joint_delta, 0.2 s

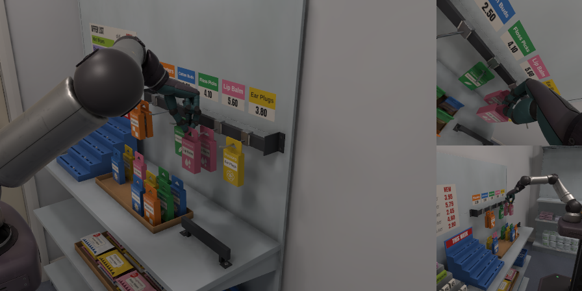R joints 47 54 97 103 -97 78 58, 572 46 296, 8 -27 -96, 100 1 8, 0, tips 15 40 124, 24 52 126, 7 53 126, -10 43 56, -22 42 51. Torso joints 681. Base. Camera -1 -759 642, 60 71 -37, 77 -64 1

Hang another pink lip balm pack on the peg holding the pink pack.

R483512483480483493495500t502512496i498494498m499494497r500500500l500500500
